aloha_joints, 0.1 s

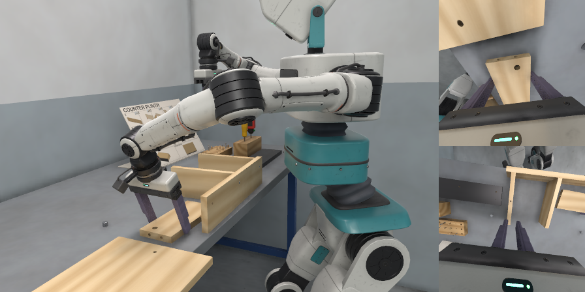R joints 105 66 -78 118 -71 109 87, 359 -290 248, 0 0 -100, 50 86 0, 22. L joints 94 30 -115 78 -58 64 -86, 487 116 18, -19 -32 -93, 85 -53 0, 100. Torso joints 313. Base. Camera 387 1010 420, -4 -98 -21, -100 5 -3
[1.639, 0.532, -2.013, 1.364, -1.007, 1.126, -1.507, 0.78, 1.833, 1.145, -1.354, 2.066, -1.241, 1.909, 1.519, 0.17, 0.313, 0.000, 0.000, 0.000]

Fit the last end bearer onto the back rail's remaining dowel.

[1.652, 0.536, -2.009, 1.372, -1.005, 1.135, -1.500, 0.70, 1.831, 1.140, -1.348, 2.065, -1.236, 1.906, 1.490, 0.17, 0.313, 0.000, 0.000, 0.000]
